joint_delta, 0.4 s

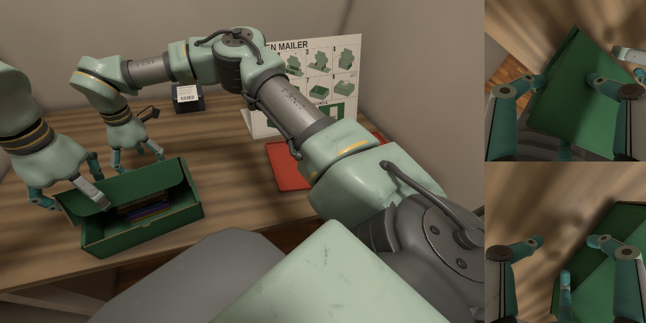R joints 98 13 -103 77 -109 97 43, 563 -43 866, 0 0 -100, -98 19 0, 73, tips 0 -45 147, 39 22 147, -39 22 146. L joints 100 25 -87 106 -119 116 9, 453 75 943, 0 0 -100, 83 -56 0, 72, tips 0 45 146, 36 -21 146, -39 -24 146. Torso joints 270. Base. Head -36 49. Camera 89 -45 1303, 53 -39 -75, -59 -81 0

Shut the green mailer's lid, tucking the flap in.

R500500500500500500500501t500500500i500500500m500500500 L499498498497500500499505t500503500i501500500m498500500 B500500500 E501500
